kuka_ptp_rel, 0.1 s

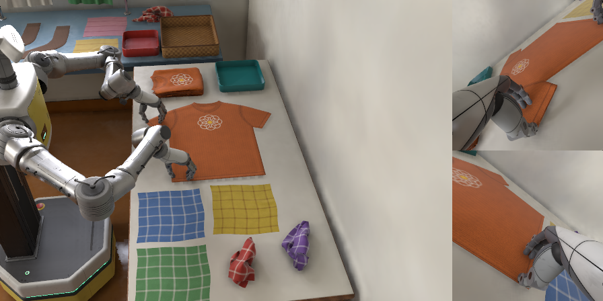R joints 70 63 -64 109 -126 72 -113, 626 -196 17, 3 0 -100, 100 -2 3, 40, tips 14 23 134, 25 79 135, 6 79 135, -11 79 131. L joints 50 53 -59 141 33 -98 85, 533 146 18, 2 0 -100, -100 2 -2, 39, tips 14 -23 134, 25 -78 136, 6 -79 135, -11 -79 131. Torso joints 545. Base. Camera 592 -1452 1288, 12 73 -68, 99 -15 2

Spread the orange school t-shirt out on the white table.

R: PTP_REL {A1 0.03, A2 -0.04, A3 0.00, A4 -0.18, A5 0.05, A6 -0.06, A7 -0.13}
R: GRIP(31.8)
R: SET_thumb({thumb_x 0.5, thumb_y 2.0, thumb_z 0.0})
R: SET_index({index_x 0.0, index_y -1.5, index_z 0.5})
R: SET_middle({middle_x 0.0, middle_y -2.1, middle_z 0.0})
R: SET_ring({ring_x 0.0, ring_y -2.0, ring_z 0.0})
L: PTP_REL {A1 0.06, A2 -0.06, A3 0.01, A4 -0.17, A5 0.04, A6 0.06, A7 -0.07}
L: GRIP(31.3)
L: SET_thumb({thumb_x 0.5, thumb_y -2.4, thumb_z -0.1})
L: SET_index({index_x 0.0, index_y 2.0, index_z 0.0})
L: SET_middle({middle_x 0.0, middle_y 2.0, middle_z 0.0})
L: SET_ring({ring_x 0.0, ring_y 2.0, ring_z 0.0})
